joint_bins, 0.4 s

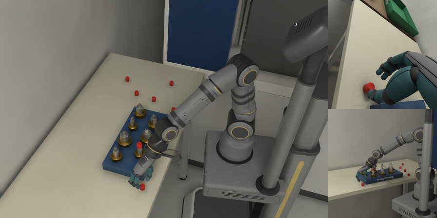R joints 5 3 41 121 10 20 -17, 393 265 44, 0 0 -100, 73 69 0, 31, tips 13 18 104, 21 61 105, 6 61 105. Torso joints 415. Base. Camera 254 1010 1118, 7 -72 -69, -99 -12 2

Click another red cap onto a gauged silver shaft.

122 140 123 133 113 113 138 97 128 128 128 128 128 128 128 128 128 128 128 128 128
